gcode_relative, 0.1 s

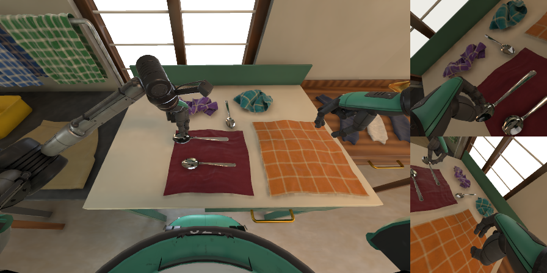R 367 -346 1003, 1 0 -100, 87 50 1, 27, tips 14 26 124, 24 68 125, 7 68 125, -10 40 66, -21 39 60. L 407 75 934, -33 -1 -94, -94 9 33, 0, tips 15 -40 124, 24 -52 125, 7 -52 125, -10 -43 56, -22 -42 51. Base. Head 0 48. Camera 124 0 1301, 58 0 -81, 0 -100 0

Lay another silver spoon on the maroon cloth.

T1 G91 G1 X0.0 Y0.0 Z0.0 A0.0 B0.0 C0.0 S27.2
T2 G91 G1 X-8.2 Y-4.9 Z-3.1 A-0.2 B0.7 C-0.2 S0.0
